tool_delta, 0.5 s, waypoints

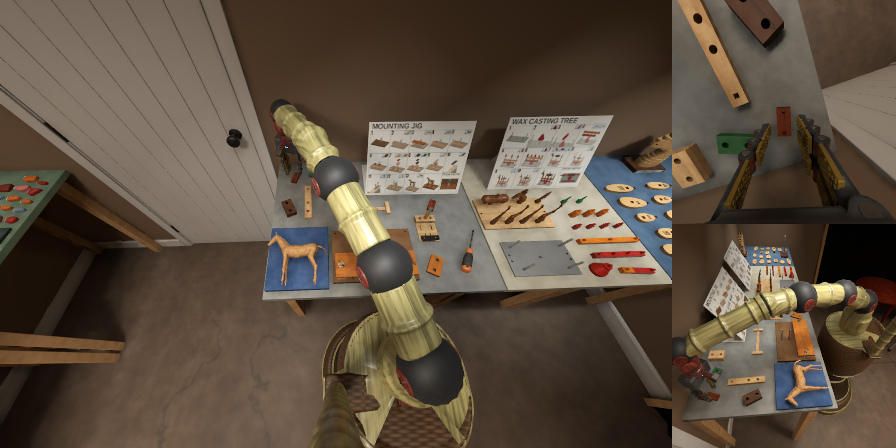R -187 741 734, -1 100 1, -97 -1 25, 42. Base. Head 0 58. Camera 801, 0 86 52, 100 0 0

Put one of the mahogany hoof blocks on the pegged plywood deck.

R499500537 B500500500
